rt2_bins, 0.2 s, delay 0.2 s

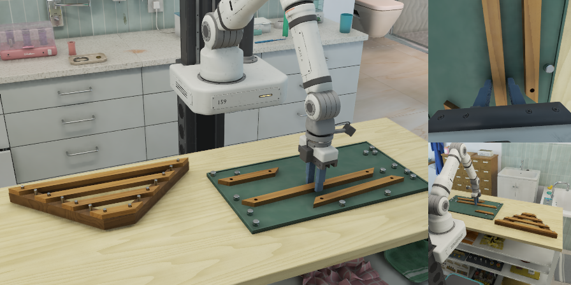R 608 47 28, 0 0 -100, 100 5 0, 31. Base. Camera 1626 -635 746, -83 32 -45, 36 93 1

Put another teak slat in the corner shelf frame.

0 128 128 128 128 128 128 254 128 128 128
